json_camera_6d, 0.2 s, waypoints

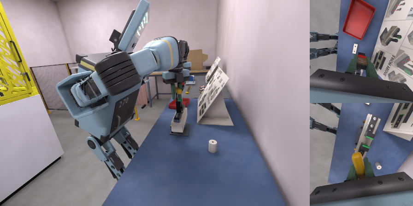R 104 -30 655, 10 93 36, 96 -19 20, 17. L 181 -140 914, 10 93 35, 94 2 -33, 24. Base. Camera 430, -10 -93 -35
{"right": {"position": [0.104, -0.030, 0.655], "rotation": [-0.253, -0.321, 0.912, 0.962, -0.185, 0.202], "gripper": 0.017}, "left": {"position": [0.181, -0.140, 0.914], "rotation": [0.318, -0.363, 0.876, 0.942, 0.020, -0.334], "gripper": 0.024}, "base": [0.000, 0.000, 0.000]}

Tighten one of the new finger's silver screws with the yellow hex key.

{"right": {"position": [0.104, -0.030, 0.656], "rotation": [-0.682, -0.195, 0.705, 0.724, -0.315, 0.613], "gripper": 0.000}, "left": {"position": [0.181, -0.140, 0.914], "rotation": [0.318, -0.363, 0.876, 0.942, 0.021, -0.334], "gripper": 0.000}, "base": [0.000, 0.000, 0.000]}
